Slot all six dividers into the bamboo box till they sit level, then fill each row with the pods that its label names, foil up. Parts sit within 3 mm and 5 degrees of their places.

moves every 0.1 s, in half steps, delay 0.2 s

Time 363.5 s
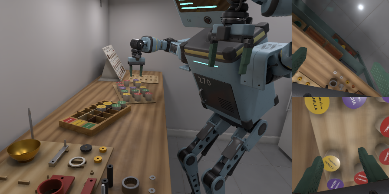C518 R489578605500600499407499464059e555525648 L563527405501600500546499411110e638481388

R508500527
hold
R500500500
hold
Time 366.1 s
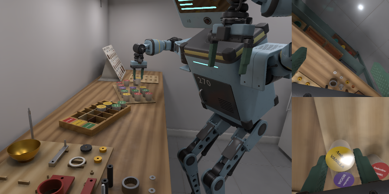C518 R491582611499600500407499464044e558524648 L563527405501600499546499411110e637482388

R470482400500500500500
R471496395
R471500395
R471502395
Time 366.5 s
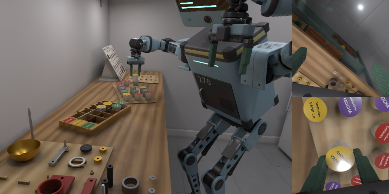C518 R485577591500600500407500464044e540528644 L563527405501600499546499411110e637481388

R471502395
R471502395497500501500
R471500395
R472500396
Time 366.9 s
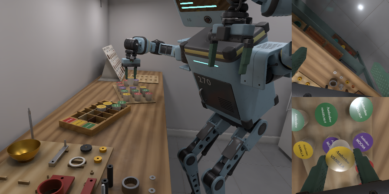C518 R479577568500600500407500464044e519532633 L563527405501600499546499411110e638481388

R472500396
R471502395
R471502395
R471500398e444508410
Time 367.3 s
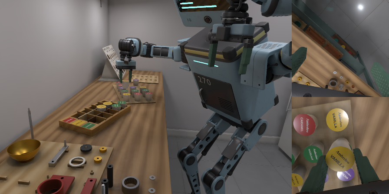C518 R473577548500600500407500464044e505536620 L563527405501600499546499411110e638481388

R471500398e450500407
R473500399
R475500404
R478500415
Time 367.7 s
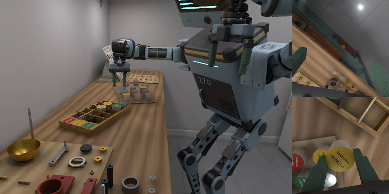C518 R466577523500600500407500464044e490538594 L563527405501600499546499411110e637481388

R482500433
R486502451
R492502473
hold
